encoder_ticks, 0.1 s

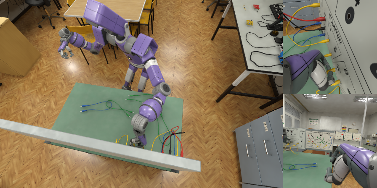R joints 30 36 51 119 97 -97 1, 377 -343 232, 21 63 -75, 88 21 42, 10, tips 18 29 107, 17 65 108, 6 44 74, -10 40 66. L joints 84 57 -31 71 54 -93 128, 607 489 163, 64 -35 -68, 31 -69 65, 0, tips 20 -36 107, 18 -56 109, 6 -46 62, -10 -43 56. Torso joints 433. Base. Camera 650 629 1018, -37 -32 -87, -59 81 -4
2392,2460,2633,3398,3149,946,2061,10,18,29,107,17,65,108,6,44,74,-10,40,66,3000,2697,1701,2853,2666,993,3505,0,20,-36,107,18,-56,109,6,-46,62,-10,-43,56,433,0,0,2048

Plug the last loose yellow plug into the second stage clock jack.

2392,2460,2633,3398,3149,946,2061,10,18,29,107,17,65,108,6,44,74,-10,40,66,2998,2697,1701,2856,2662,995,3512,0,22,-60,90,25,-34,93,6,-46,61,-10,-43,56,433,0,0,2048
